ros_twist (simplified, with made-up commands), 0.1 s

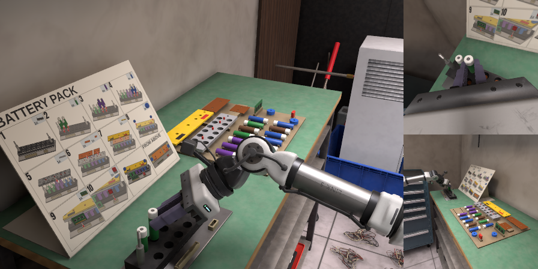R 798 399 77, 73 39 -57, 47 -88 0, 17. Base. Camera 503 918 557, 33 -83 -45, -93 -37 0

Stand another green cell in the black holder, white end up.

twist: {linear: {x: 0.000, y: 0.001, z: -0.014}, angular: {x: 0.00, y: 0.00, z: 0.00}}
gripper: {position: 0.009}
cmd_vel: {linear: {x: 0.000, y: 0.000}, angular: {z: 0.00}}
